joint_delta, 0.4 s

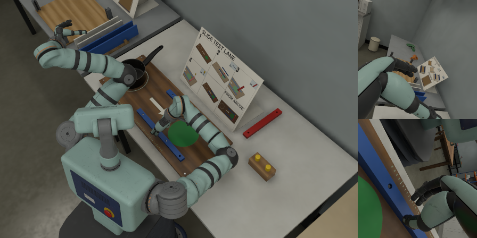R joints 77 28 -56 97 -103 96 61, 394 65 879, 12 35 -93, -95 32 -1, 28, tips 13 19 104, 20 60 105, 6 60 105. L joints 124 11 43 124 39 164 128, 388 381 1353, 93 -17 -31, -16 -98 8, 81, tips 13 10 103, 18 -89 104, 3 -89 105. Torso joints 176. Base. Camera -210 -586 2259, 42 37 -83, 57 -82 -8

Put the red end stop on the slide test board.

R426652600635501504606513t500493500i500506500m500507500 B500500500
